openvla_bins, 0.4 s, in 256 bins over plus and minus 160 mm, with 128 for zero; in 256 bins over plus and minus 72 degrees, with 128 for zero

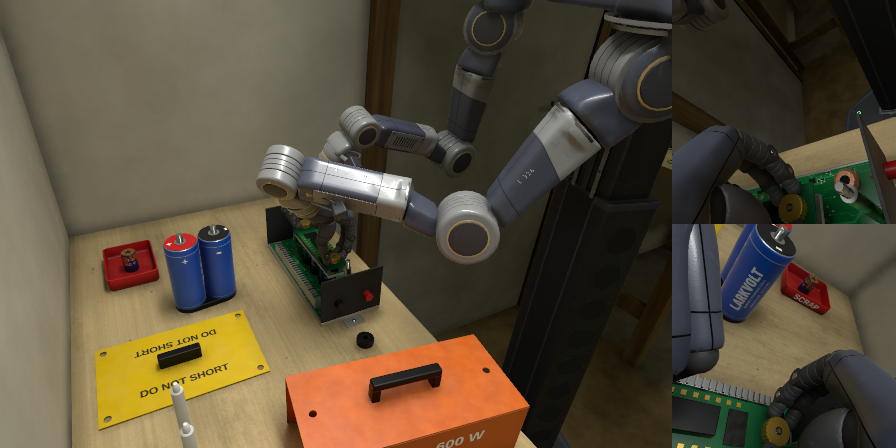R -68 -6 1006, -3 86 52, -99 4 -12, 18, tips 16 29 124, 24 62 125, 6 61 125, -10 43 56, -22 42 51. L -3 60 896, -2 86 51, -68 36 -64, 18, tips 15 -28 124, 24 -62 125, 6 -62 125, -10 -43 56, -22 -41 51. Base. Camera 611, 3 -86 -51

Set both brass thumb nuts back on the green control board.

129 129 128 131 60 87 68 127 124 128 128 131 128 128 132 129 128 128 128 128 128 128 128 128 129 130 60 88 67 128 132 128 128 124 128 128 125 128 128 128 128 128 128 128 128 128 128
